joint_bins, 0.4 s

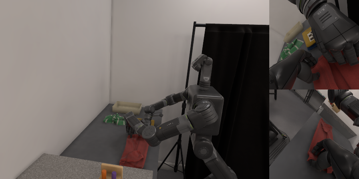R joints 44 53 -67 114 80 -54 -37, 345 -128 17, 1 1 -100, 9 100 1, 23, tips 15 29 125, 21 67 125, 4 66 125, -13 62 122, -28 66 109. L joints 57 2 -68 65 72 -61 -38, 468 -130 17, 1 0 -100, -3 100 0, 29, tips 14 -21 124, 21 -65 125, 4 -64 125, -13 -60 122, -28 -67 109. Torso joints 314. Base. Camera 258 1221 760, 15 -96 -26, -98 -17 6

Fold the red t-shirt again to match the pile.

127 131 129 128 131 128 125 25 128 133 127 128 124 128 128 124 128 128 122 128 128 122 128 128 125 128 124 128 129 127 37 128 124 128 128 133 128 128 133 128 128 134 128 128 134 128 128 128 128 128
